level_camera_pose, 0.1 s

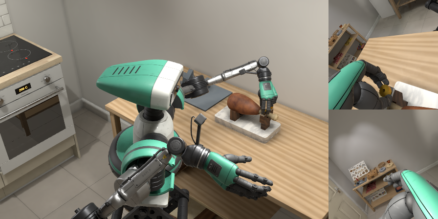R 199 791 855, 90 38 22, 26 -8 -96, 96, tips 15 -12 123, 21 106 124, 4 106 125, -13 107 122, -28 104 102. L 398 1170 1686, 0 100 -1, -9 1 100, 20, tips 16 -30 124, 24 -64 125, 6 -65 125, -10 -41 57, -21 -41 51. Base. Camera 1325, -3 56 83, 100 6 0
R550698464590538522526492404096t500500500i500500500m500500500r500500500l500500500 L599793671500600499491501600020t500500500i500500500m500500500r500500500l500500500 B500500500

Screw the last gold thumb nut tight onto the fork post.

R549698464590538522527492404096 L599793672500600500492500600021t501501500i501499500m500498500r501500501
